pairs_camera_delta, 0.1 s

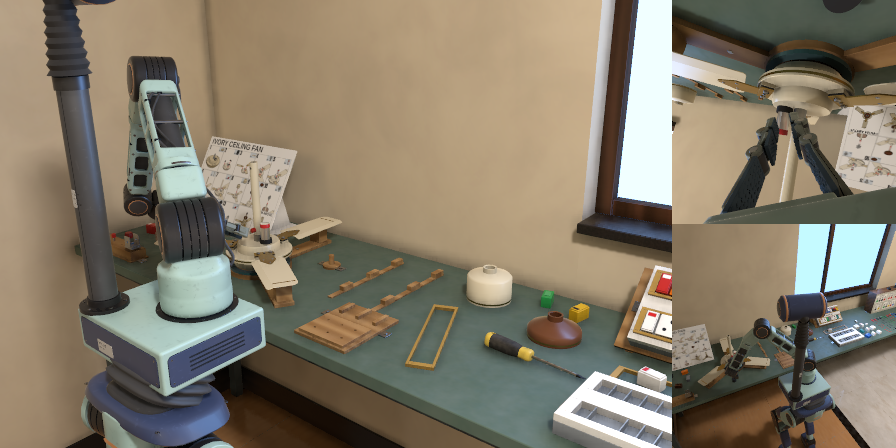R -257 21 1742, 77 30 56, -63 19 76, 20. Base. Camera 689, -3 -95 -31

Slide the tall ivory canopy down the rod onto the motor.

position x=+23 y=+0 z=-34 rotation rx=+6.9 ry=+6.1 rz=+12.7 grip=+40
